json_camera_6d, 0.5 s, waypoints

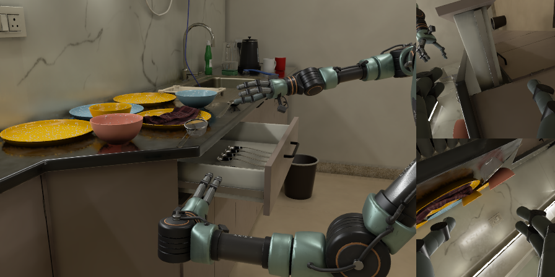R 103 -134 1273, -97 21 -11, 5 -23 -97, 86, tips 0 -52 145, 12 51 147, -12 51 147. L -10 159 984, 21 -13 97, -34 92 20, 120, tips 0 69 145, 12 -68 147, -12 -68 147. Camera 470, -1 -96 -27
{"right": {"position": [0.103, -0.134, 1.273], "rotation": [0.228, 0.950, -0.215, 0.055, -0.233, -0.971], "gripper": 0.086, "thumb": [0.000, -0.052, 0.145], "index": [0.012, 0.051, 0.147], "middle": [-0.012, 0.051, 0.147]}, "left": {"position": [-0.010, 0.159, 0.984], "rotation": [0.915, 0.375, -0.152, -0.343, 0.918, 0.197], "gripper": 0.120, "thumb": [0.000, 0.069, 0.145], "index": [0.012, -0.068, 0.147], "middle": [-0.012, -0.068, 0.147]}}

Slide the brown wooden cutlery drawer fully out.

{"right": {"position": [0.102, -0.122, 1.277], "rotation": [0.068, 0.734, -0.676, -0.252, -0.643, -0.723], "gripper": 0.086, "thumb": [0.000, -0.052, 0.145], "index": [0.012, 0.051, 0.147], "middle": [-0.012, 0.051, 0.147]}, "left": {"position": [0.009, 0.141, 1.115], "rotation": [0.995, 0.027, -0.097, 0.000, 0.963, 0.269], "gripper": 0.120, "thumb": [0.000, 0.069, 0.145], "index": [0.012, -0.068, 0.147], "middle": [-0.012, -0.068, 0.147]}}
